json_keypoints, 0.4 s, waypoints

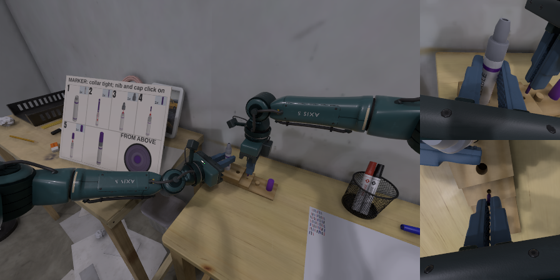R 528 -134 58, 0 1 -100, 85 -52 -1, 4. L 568 -70 74, 61 -78 -10, -79 -62 0, 18. Base. Camera 118 -1 441, 83 -1 -55, -2 -100 0
{"right": {"points": [528.0, -134.9, 178.2, 517.6, -128.0, 58.3, 537.8, -140.4, 58.2]}, "left": {"points": [494.3, 24.5, 86.2, 552.8, -81.3, 74.0, 582.8, -57.8, 74.0]}, "base": [0.0, 0.0, 0.000]}

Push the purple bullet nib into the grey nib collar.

{"right": {"points": [530.8, -129.0, 266.3, 522.1, -123.0, 146.3, 539.2, -133.5, 146.2]}, "left": {"points": [493.9, 24.3, 86.3, 559.7, -75.8, 74.0, 575.5, -63.4, 74.0]}, "base": [0.1, 0.0, 0.000]}
